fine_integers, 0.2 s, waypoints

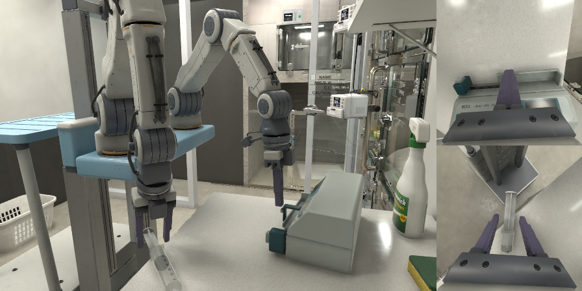R 424 -304 33, -24 24 -94, 72 69 0, 46. L 666 -93 64, 7 0 -100, 15 99 1, 0. Camera 763 -817 375, -33 92 -22, 94 33 -2
42406,-30375,3309,-11084,-25893,-1893,4600,66628,-9277,6388,2378,30633,27,0

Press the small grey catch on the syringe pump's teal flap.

42375,-30358,2165,-11081,-25876,-1912,4600,66718,-9330,5217,2382,30630,27,115
